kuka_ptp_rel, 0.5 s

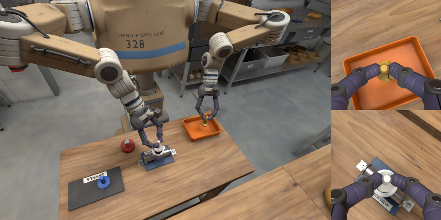R joints 105 24 -116 116 -44 -24 -132, 443 -87 124, 46 35 -82, 60 -80 0, 7, tips 0 -11 146, 0 13 146. L joints 95 31 -110 135 -67 -45 -102, 383 162 94, 54 -20 -82, -35 -94 0, 7, tips 0 11 146, 0 -13 146. Torso joints 550. Base. Camera 721 -211 627, -60 30 -74, 38 92 7

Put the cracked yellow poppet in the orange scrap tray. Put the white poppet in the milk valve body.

R: PTP_REL {A1 -3.61, A2 -0.41, A3 -1.26, A4 -1.22, A5 2.36, A6 -2.96, A7 -2.52}
R: GRIP(0.0)
L: PTP_REL {A1 -6.49, A2 -2.57, A3 -2.25, A4 -5.63, A5 2.41, A6 -5.41, A7 -4.81}
L: GRIP(0.0)
